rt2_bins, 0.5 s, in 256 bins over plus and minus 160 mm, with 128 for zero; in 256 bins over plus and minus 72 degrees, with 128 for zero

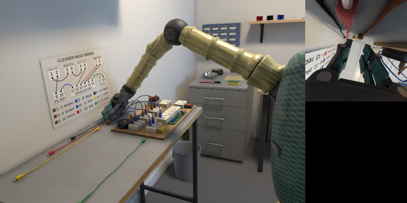R 838 -480 48, 34 89 -31, -94 35 0, 30. Camera 500 701 499, 9 -95 -31, -100 -7 -6

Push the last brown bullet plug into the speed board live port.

0 128 127 116 128 128 129 202
